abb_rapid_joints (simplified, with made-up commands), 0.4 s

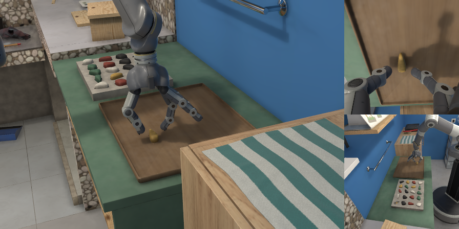R joints 22 55 -42 113 46 37 -59, 299 -428 55, -9 -8 -99, 65 -76 0, 42, tips 0 -34 176, 30 125 157, 0 32 178, -30 125 157. Torso joints 887. Base. Camera -622 -1006 628, 78 44 -45, 46 -88 -5
MoveAbsJ [22.1,55.1,-41.5,113.3,45.6,37.3,-59.4], v10, fine, tool0;
g_MoveTo 42.5;
Set_thumb [0.0,-34.1,176.2];
Set_index [30.3,124.8,156.6];
Set_middle [0.0,31.7,178.0];
Set_ring [-30.3,124.7,156.7];
Set_torso [886.5];
Set_base [0.0,0.0,0.0];

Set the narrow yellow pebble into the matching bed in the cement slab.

MoveAbsJ [24.6,55.9,-38.2,113.1,47.6,33.5,-63.7], v50, fine, tool0;
g_MoveTo 31.2;
Set_thumb [0.0,-28.1,176.2];
Set_index [30.3,125.2,156.8];
Set_middle [0.0,26.7,178.0];
Set_ring [-30.3,124.6,156.8];
